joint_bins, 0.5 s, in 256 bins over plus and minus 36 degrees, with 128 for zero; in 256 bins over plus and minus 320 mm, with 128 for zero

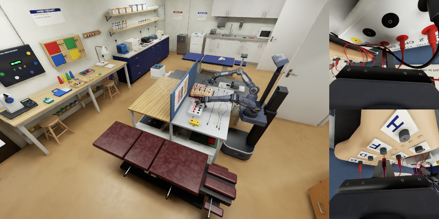R joints 19 52 18 60 5 42 -65, 715 -221 133, 49 49 -72, -71 70 0, 10. L joints 20 56 19 59 2 37 -61, 733 230 101, 53 -44 -72, 64 77 0, 10. Torso joints 523. Base. Camera 474 1802 1270, 34 -69 -64, -90 -43 -2

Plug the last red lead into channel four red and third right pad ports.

130 131 129 129 128 125 126 0 130 131 129 128 128 125 125 0 128 128 128 128
